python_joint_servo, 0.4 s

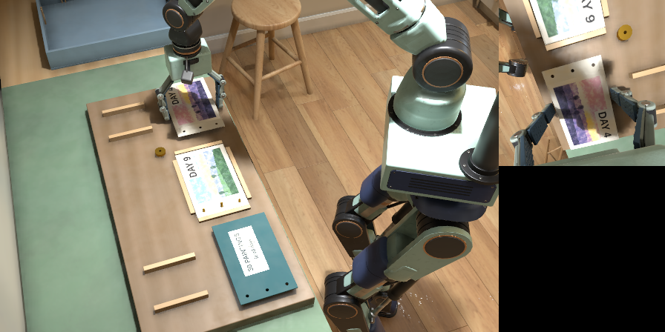R joints -2 46 -13 95 14 41 42, 554 -67 46, 0 0 -100, 86 50 0, 122. Torso joints 388. Camera 204 962 1052, 13 -65 -75, -98 -20 0
arm.servo_j([-0.031, 0.798, -0.219, 1.663, 0.245, 0.709, 0.731])
arm.gripper.move(0.122)
torso.move(0.388)

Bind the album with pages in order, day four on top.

arm.servo_j([-0.032, 0.793, -0.220, 1.664, 0.244, 0.713, 0.732])
arm.gripper.move(0.111)
